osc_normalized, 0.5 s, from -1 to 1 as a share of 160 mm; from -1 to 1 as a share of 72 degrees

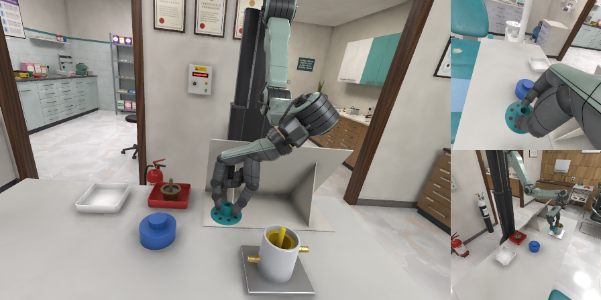R 676 -190 173, 30 -18 -94, -49 -87 1, 10, tips 20 35 148, 22 73 151, 8 54 76, -13 52 67. Base. Camera 1063 -243 445, -93 9 -35, 5 99 10

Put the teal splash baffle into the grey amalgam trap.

[0.092, 0.690, -0.003, 0.002, -0.002, -0.097, 1.00, 0.000, 0.000, 0.000, 0.000, 0.000, 0.000, 0.000, 0.000, 0.000, 0.000, 0.000, 0.000, 0.000, 0.000, 0.000]
